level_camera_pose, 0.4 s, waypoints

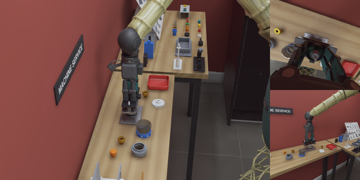R -25 884 1293, 0 100 1, 14 -1 99, 53. Camera 1002, 0 56 83, 100 1 0
R494721573500600501514499599053

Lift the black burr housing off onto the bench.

R494714573500600501514499599043
